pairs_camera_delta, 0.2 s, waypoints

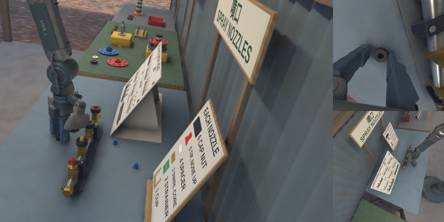R -353 92 1011, -16 86 48, 75 42 -51, 44. Base. Camera 1460, 16 -86 -48

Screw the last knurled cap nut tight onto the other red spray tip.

position x=+0 y=+0 z=+0 rotation rx=+0.5 ry=+0.1 rz=-0.1 grip=-24 | base forward=+0 left=+0 turn_left=+0.0
